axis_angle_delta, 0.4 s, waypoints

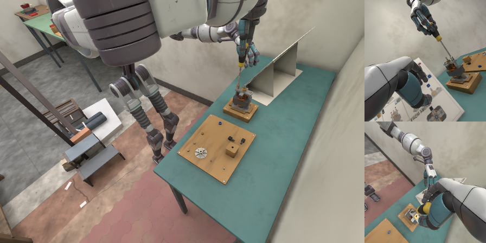R 537 184 1149, 7 -25 -97, -26 93 -26, 40, tips 21 28 153, 34 88 155, 9 89 155. L 498 394 958, 53 -31 -79, -67 41 -61, 40, tips 21 -28 153, 30 -88 154, 6 -89 154. Base. Camera 802 -479 1524, -48 45 -76, 78 62 -12

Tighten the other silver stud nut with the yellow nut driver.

right position: 0.1 0.0 0.0; rotation: -0.01 0.01 1.00 50.2; gripper: 4.1; thumb: 0.0 0.0 0.0; index: 0.0 0.1 0.0; middle: 0.0 0.1 0.0
left position: 0.0 0.1 0.0; thumb: 0.0 0.0 0.0; middle: 0.0 0.0 0.0
base: 0.0 0.0 0.0
